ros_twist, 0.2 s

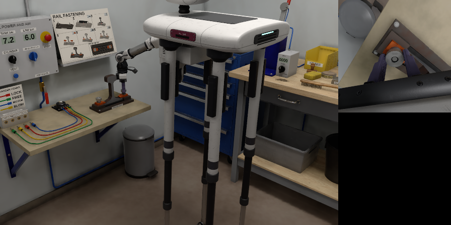R 804 -121 81, 0 0 -100, -78 62 0, 35. Base. Camera -923 1227 880, 64 -66 -41, -72 -70 0

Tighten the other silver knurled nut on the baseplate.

twist: {linear: {x: 0.001, y: -0.002, z: -0.001}, angular: {x: -0.01, y: 0.02, z: -0.62}}
gripper: {position: 0.050}
cmd_vel: {linear: {x: 0.000, y: 0.000}, angular: {z: 0.00}}
